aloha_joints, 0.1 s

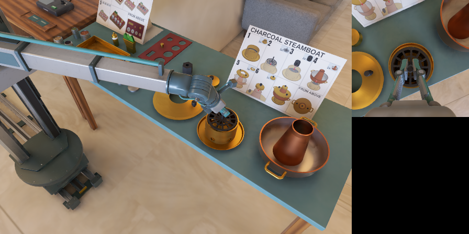R joints -22 89 262 237 25 -67 129, 983 478 139, 20 50 -84, 93 -37 0, 11. Torso joints 660. Base. Camera 1271 -148 936, -41 48 -78, 78 63 -3
[-0.389, 1.551, 0.262, 0.237, 0.434, -1.169, 2.250, 0.12, 0.660, 0.000, 0.000, 0.000]

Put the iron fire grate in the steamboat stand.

[-0.391, 1.534, 0.262, 0.236, 0.432, -1.147, 2.240, 0.00, 0.660, 0.000, 0.000, 0.000]
